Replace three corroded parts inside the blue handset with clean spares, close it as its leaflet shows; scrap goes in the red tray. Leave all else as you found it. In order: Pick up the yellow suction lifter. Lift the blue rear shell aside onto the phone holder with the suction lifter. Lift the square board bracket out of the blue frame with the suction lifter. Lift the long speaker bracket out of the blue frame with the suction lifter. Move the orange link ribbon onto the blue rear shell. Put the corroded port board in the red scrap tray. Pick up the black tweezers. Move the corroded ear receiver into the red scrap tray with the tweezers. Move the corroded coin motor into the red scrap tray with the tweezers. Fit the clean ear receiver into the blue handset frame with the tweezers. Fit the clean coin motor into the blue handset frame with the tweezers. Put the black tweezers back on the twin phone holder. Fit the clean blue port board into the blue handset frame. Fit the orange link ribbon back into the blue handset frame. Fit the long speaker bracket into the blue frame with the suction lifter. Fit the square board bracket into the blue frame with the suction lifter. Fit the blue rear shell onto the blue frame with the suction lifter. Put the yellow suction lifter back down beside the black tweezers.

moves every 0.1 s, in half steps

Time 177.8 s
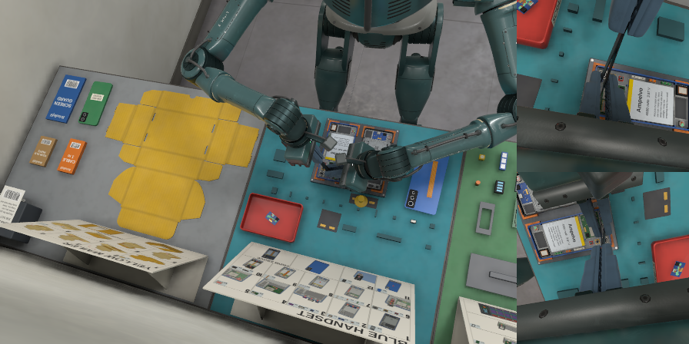C567 R482761352525596492471500404001e416730405 L487781351433571521530500595008e594744364

hold
hold
hold
R500500500500500500515
hold
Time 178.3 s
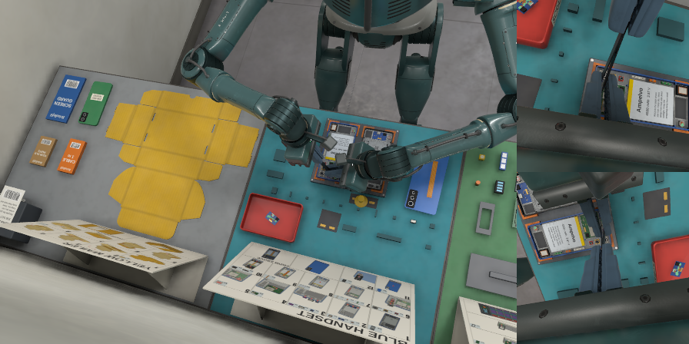C567 R482761352525597492471500404006e416730405 L487781351433571522530500595006e594744364

hold
hold
hold
hold
R492502506498500496500
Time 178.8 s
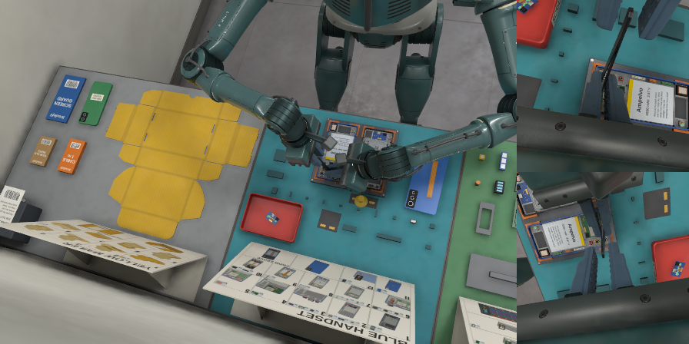C567 R482761352525596492471500404016e416730405 L487781351433571522530500595006e594744364

R478506514498500490500
R479522522496500480500
R497542528491500465500
R520564535485500452500
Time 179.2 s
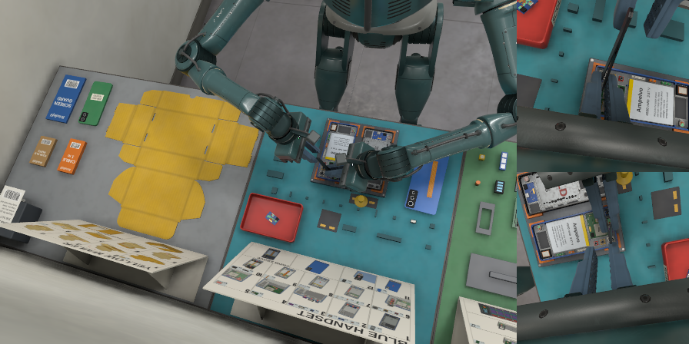C567 R480767357543590488471500404016e409735416 L487781351433571522530500595006e594744364

R535578539483500442500
R539582539482500440500
R536578532485500446500
R526566524487500462500
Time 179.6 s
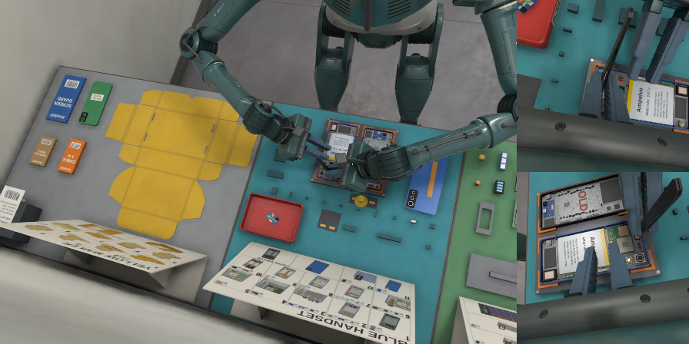C567 R488783364574564479472501404016e406749437 L487781351433571521530500595006e595744364

R515554515492502477500
R508536508497502488500 L500498500
L500494500
L500488500
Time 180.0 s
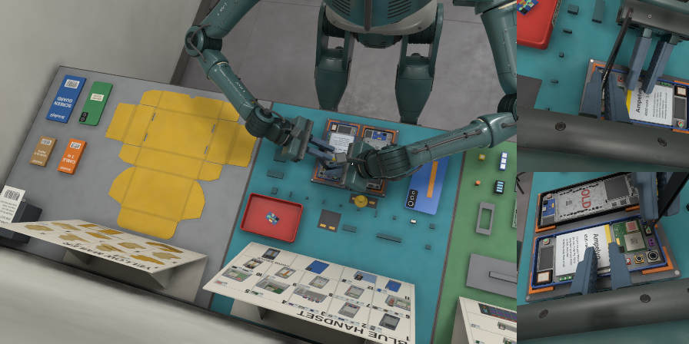C567 R489789365579557476471500404016e407754443 L487780351433571521530500595006e595744364

R498508501 L498482501
L498480501
hold
hold
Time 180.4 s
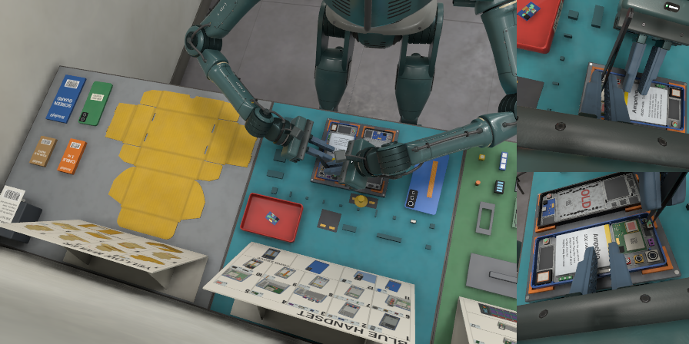C567 R489789365579557476471500404016e407754443 L486777351433571521530500595006e595743363

hold
R485486496502498505500 L495492494
R468462488503496512500 L488484488500498500500
R449440468503492523500 L479480483500494500500
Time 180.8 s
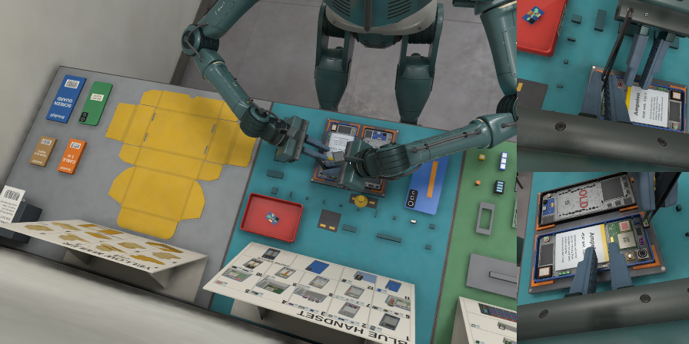C567 R486785364577560478472500404016e406751442 L485776350433571521530500596006e593742363

R438438453506488532500 L474484481500492500500
R430438441506488539500 L466488473500490500500
R427438439507486541500 L460492470500486500500
R424440438507486541500 L457494467500484500500
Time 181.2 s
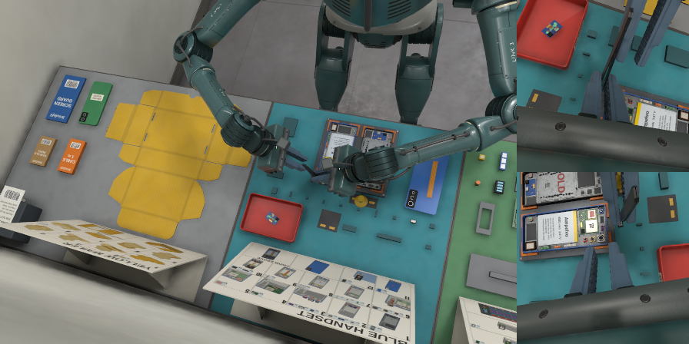C567 R470771352558580488482498402016e405741427 L478773344431571515521500598006e587741361

R426438437506486539500 L454496466500484500500
R426440437507488541500 L453496464500484500500
R425442435507488541500 L453496464498484501500
R433454433505484535500 L449502459498482501500e447486495
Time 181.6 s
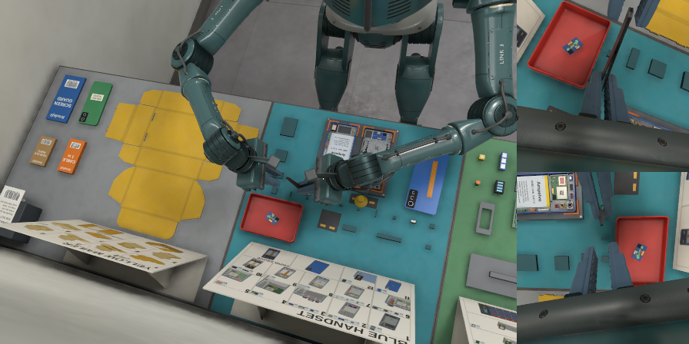C567 R455758339535594497492500400016e410728411 L468773337430571507510500600006e577739360

R447470434503482527500 L443512455500480500500
R467498440501482517500 L443524455500480500500
R489520450499484507500 L450538461500482500500
R511532471498488501500 L469542474500488500509
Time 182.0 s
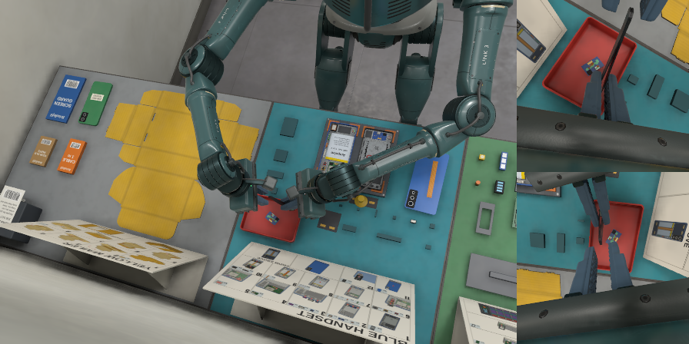C567 R449758328526597502504501400016e419720399 L457778328430571498497499600006e564738361

R519532489 L487538490
R515526500 L499526498
R506516499 L501516502
L500508500
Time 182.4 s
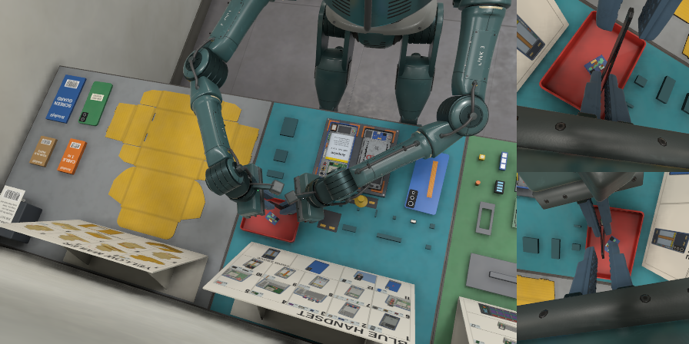C567 R452762327526597502506500400016e421722398 L456783328430571497496500600007e562740362

L500504500
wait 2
R500502500500500500484
hold
R500500500
